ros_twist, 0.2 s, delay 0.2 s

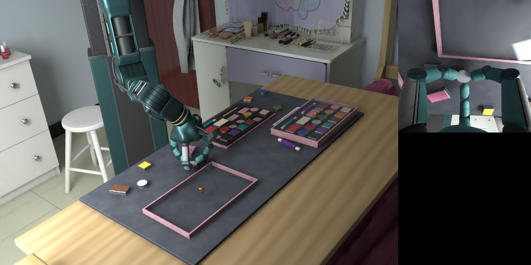R 382 123 22, 0 0 -100, 15 -99 0, 24, tips 0 -23 137, 18 10 136, -15 8 135. Base. Camera 1492 -46 730, -87 16 -47, 23 97 -10

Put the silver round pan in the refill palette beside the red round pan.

twist: {linear: {x: -0.001, y: -0.001, z: 0.022}, angular: {x: 0.00, y: 0.00, z: 0.00}}
gripper: {position: 0.009}
thumb: {thumb_x: 0.000, thumb_y: 0.000, thumb_z: 0.000}
index: {index_x: 0.000, index_y: 0.000, index_z: 0.000}
middle: {middle_x: -0.001, middle_y: -0.005, middle_z: -0.005}
cmd_vel: {linear: {x: 0.000, y: 0.000}, angular: {z: 0.00}}
